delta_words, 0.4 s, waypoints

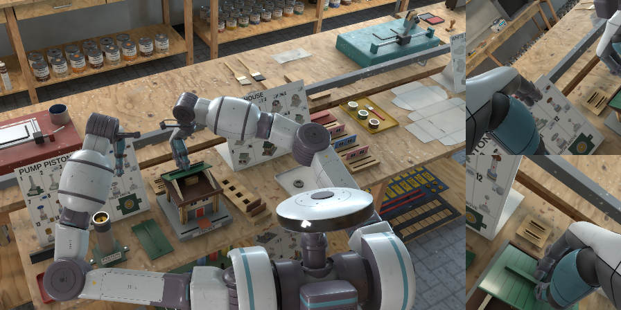R -147 1258 1370, 24 86 -46, -41 52 75, 3, tips 21 45 153, 34 68 155, 9 68 155. L -362 1145 1282, 0 100 0, 16 0 -99, 119, tips 22 14 152, 30 -130 154, 6 -130 154. Camera 1449, 2 66 75, 100 -3 0

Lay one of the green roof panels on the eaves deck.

R up 1 away 1 open 4t500497500i500502500m500502500 L right 0
